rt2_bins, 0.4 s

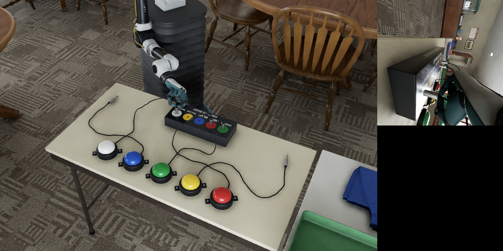R 545 -301 95, 65 -56 -52, 68 73 6, 0, tips 16 36 105, 19 55 108, 7 45 63, -10 42 56, -22 42 51. Base. Camera 1786 -992 1315, -62 38 -68, 52 85 0

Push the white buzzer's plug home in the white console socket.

0 128 129 141 129 125 128 245 125 114 133 126 142 134 128 127 128 129 128 128 128 128 128 128 128 128
